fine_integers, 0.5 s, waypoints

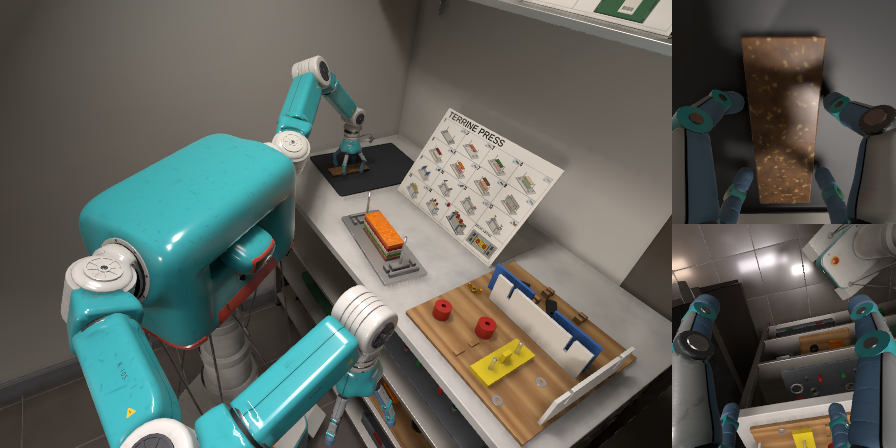R 454 -166 182, 0 0 -100, 0 100 0, 126, tips 0 -73 123, 72 0 123, 0 72 123, -72 0 123. L 5 770 22, 1 0 -100, 99 13 1, 88, tips 0 51 123, 51 0 123, 0 -51 123, -51 0 123. Base. Camera 557 -504 831, -33 71 -62, 88 46 6
45396,-16633,18225,16,-31403,5,12610,0,-7260,12320,7240,0,12327,0,7241,12326,-7239,0,12327,495,76995,2232,20685,23583,124,8794,0,5065,12325,5108,0,12343,0,-5069,12308,-5078,0,12318,0,0,0

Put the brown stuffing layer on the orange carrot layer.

45383,-16661,18225,14,-31394,4,12610,0,-7253,12323,7235,0,12329,0,7235,12329,-7235,0,12329,500,76911,1692,20692,23585,124,6421,0,4544,12327,4134,0,12341,0,-4046,12308,-4065,0,12321,-27,0,0
